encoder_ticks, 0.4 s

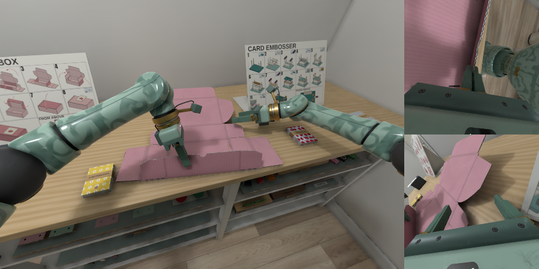R joints 79 61 -71 76 -51 49 -68, 679 -311 41, 53 74 -40, 67 -66 -33, 100. L joints 98 5 -77 70 144 -118 12, 504 -53 53, -40 -23 -89, -91 14 38, 2. Torso joints 170. Base. Head -16 42. Camera 228 -23 407, 71 -20 -67, -28 -96 0
2951,2744,1242,2910,1472,2607,1280,100,3160,2100,1178,2850,3690,701,2182,2,170,0,0,2048,1866,2527

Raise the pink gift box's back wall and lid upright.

2954,2734,1237,2920,1465,2587,1298,100,3160,2098,1176,2848,3692,699,2182,0,170,0,0,2048,1867,2527
